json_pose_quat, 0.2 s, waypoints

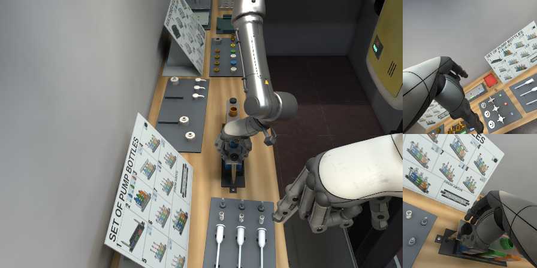R 509 89 996, 0 -1 -100, 97 -24 0, 33, tips 15 26 134, 26 76 136, 7 76 135, -11 43 71. L 414 538 1389, 0 0 -100, -100 0 0, 74, tips 9 10 133, 16 -112 134, 6 -47 80, -11 -44 72. Base. Camera 550 769 1760, 6 -71 -70, -100 -4 -4
{"right": {"position": [0.509, 0.089, 0.996], "rotation": [0.004, 0.788, 0.616, -0.003], "gripper": 0.033, "thumb": [0.015, 0.026, 0.134], "index": [0.026, 0.076, 0.136], "middle": [0.007, 0.076, 0.135], "ring": [-0.011, 0.043, 0.071]}, "left": {"position": [0.414, 0.538, 1.389], "rotation": [0.001, 0.707, -0.707, 0.000], "gripper": 0.074, "thumb": [0.009, 0.010, 0.133], "index": [0.016, -0.112, 0.134], "middle": [0.006, -0.047, 0.080], "ring": [-0.011, -0.044, 0.072]}, "base": [0.000, 0.000, 0.000]}

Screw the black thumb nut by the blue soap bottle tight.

{"right": {"gripper": 0.021, "thumb": [0.016, 0.031, 0.134], "index": [0.025, 0.067, 0.136], "middle": [0.007, 0.069, 0.135]}, "left": {"position": [0.415, 0.538, 1.388], "index": [0.017, -0.113, 0.135], "middle": [0.006, -0.047, 0.081]}, "base": [0.000, 0.000, -0.001]}
